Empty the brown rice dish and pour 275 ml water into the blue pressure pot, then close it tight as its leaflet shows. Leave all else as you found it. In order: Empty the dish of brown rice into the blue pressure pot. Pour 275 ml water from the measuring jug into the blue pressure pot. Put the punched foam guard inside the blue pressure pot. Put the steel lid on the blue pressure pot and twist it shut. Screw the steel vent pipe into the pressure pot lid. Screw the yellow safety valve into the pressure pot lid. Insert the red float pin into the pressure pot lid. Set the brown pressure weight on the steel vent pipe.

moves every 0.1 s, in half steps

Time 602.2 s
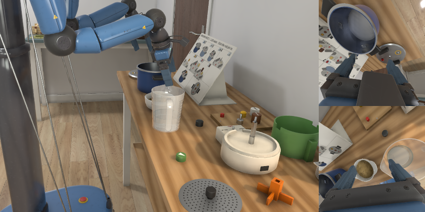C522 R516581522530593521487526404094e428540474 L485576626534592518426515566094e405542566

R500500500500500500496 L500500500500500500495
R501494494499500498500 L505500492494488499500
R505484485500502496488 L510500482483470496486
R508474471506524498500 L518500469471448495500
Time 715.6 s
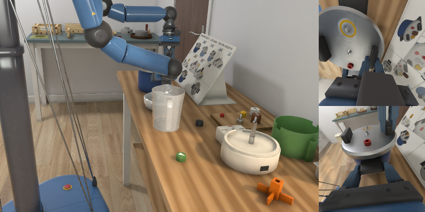C522 R505600584479545587597500523064e449539507 L516587609504598480597501523018e435522606

hold
hold
hold
hold
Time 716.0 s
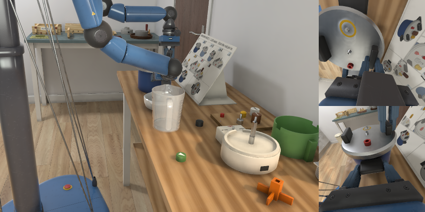C522 R505600584479546587597500523064e449539507 L516587609504598480597501523018e435522606

hold
hold
hold
hold
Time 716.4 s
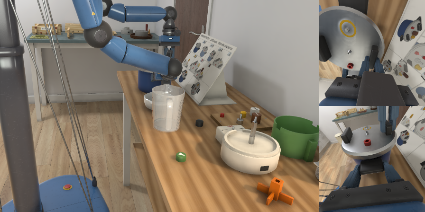C522 R505600584479546587597500523064e449539507 L516587609504598480597501523018e435522606

hold
hold
hold
hold
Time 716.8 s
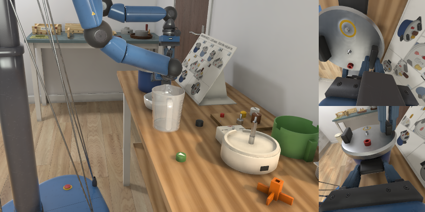C522 R505600584479546587597500523064e449539507 L516587609504598480597501523018e435522606

hold
hold
hold
hold
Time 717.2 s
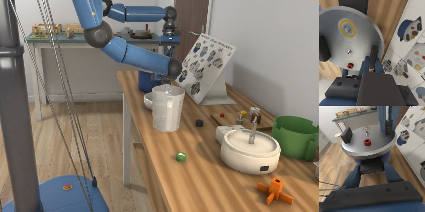C522 R505600584479546587597500523064e449539507 L516587609504598480597501523018e435522606

hold
hold
hold
hold
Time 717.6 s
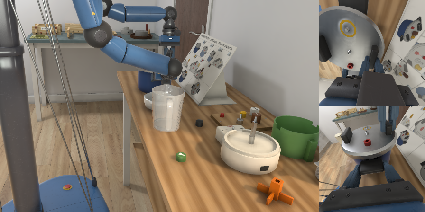C522 R505600584479546587597500523064e449539507 L516587609504598480597501523018e435522606

hold
hold
hold
hold
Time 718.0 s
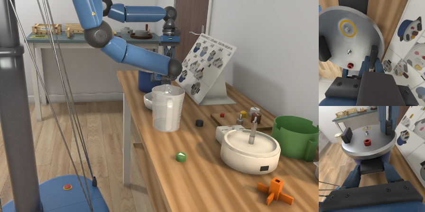C522 R505600584479546587597500523064e449539507 L516587609504598480597501523018e435522606

hold
hold
hold
hold
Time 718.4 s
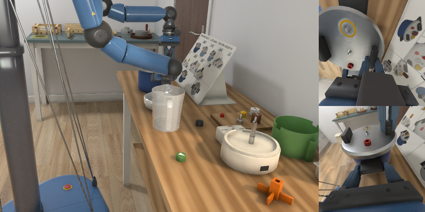C522 R505600584479546587597500523064e449539507 L516587609504598480597501523018e435522606

hold
hold
hold
hold
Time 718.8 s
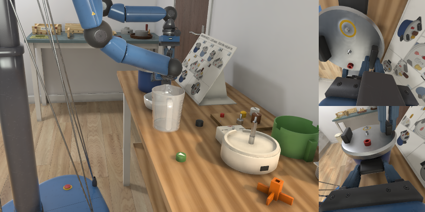C522 R505600584479546587597500523064e449539507 L516587609504598480597501523018e435522606

hold
hold
L497498495500508500500
L498498489498518501500
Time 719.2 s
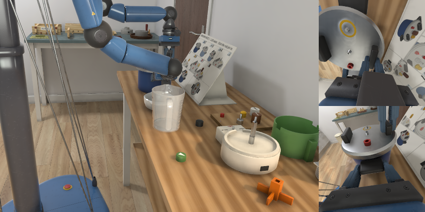C522 R505600584479546587597500523064e449539507 L516587608504598480598501522018e435522606

L497498483498528501500
L494498480498534501500
R499496498500498500500 L493498478499536503500
L492500479499536503500
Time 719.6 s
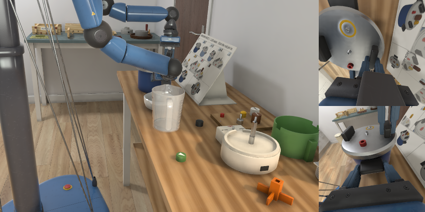C522 R505600584479546587597500523064e449539507 L516587604499598479600501498018e437521604

L492500479499536503500
L490500480499536503500
L487500480499538503500
L485500481499538503500
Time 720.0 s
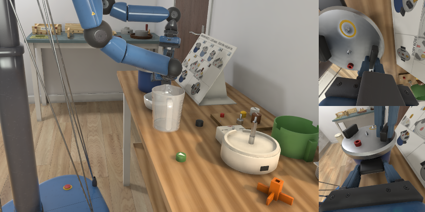C522 R505600584479546587597500523064e449539507 L514587600493598480595501470018e439520602

L487500482499536503500
L485500484499536503500
L483500485499536503500
L481500486499536503500
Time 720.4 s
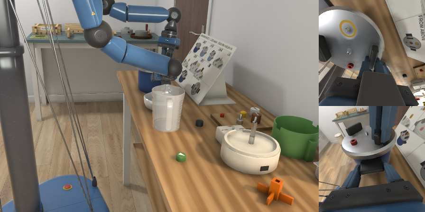C522 R505600584479546587597500523064e449539507 L511587597488598483584500445018e439520600

L481500486499536503500
L480500487499536503500
L479500490499536503500
L479500490499536503500
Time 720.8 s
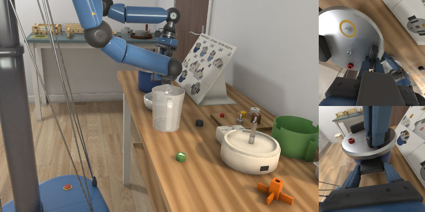C522 R505600584479545587597500523064e449539507 L507587594484598487565500424018e437522598

L479500492499534503500
L479500492501534502500
L478500495501536502500
L478500495501536502500
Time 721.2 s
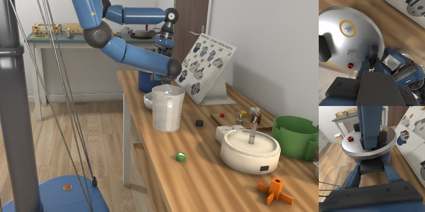C522 R505600584480546587597500523064e449540507 L503587593481598491546500411018e434524596

L479500497501534502500
L477500498501534502500
L477500498501536502500
L476500499501536502500
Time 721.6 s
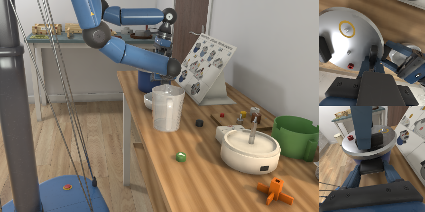C522 R505600584480546587598500522064e448540507 L500587592480598494527500404019e432526595

L474500500501536502500
L473500503502534503500
L479500501502524503500
hold
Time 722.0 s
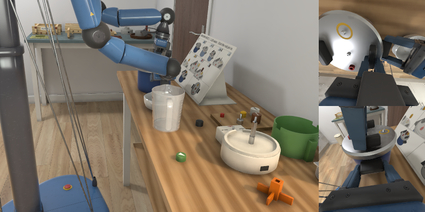C522 R505600584480545587598500522064e448540507 L498587592480598497511499401021e430527595

hold
L482500502503510505500
hold
hold
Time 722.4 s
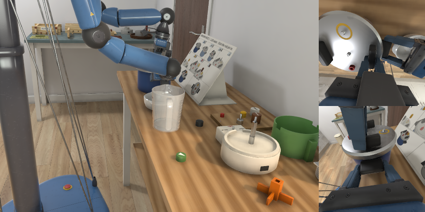C522 R505600584480545587598500522064e448540507 L498587592481598497510499401021e429527595

hold
hold
hold
hold
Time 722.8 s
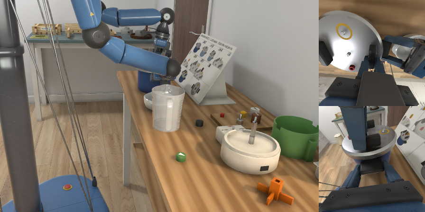C522 R504600584480545587598500522064e448540507 L498587592481598497510499401021e429527595

hold
hold
hold
hold
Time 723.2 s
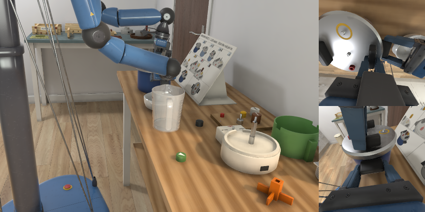C522 R504600584480545587598500522064e448540507 L498587592481598497510499401021e429527595

hold
hold
hold
hold
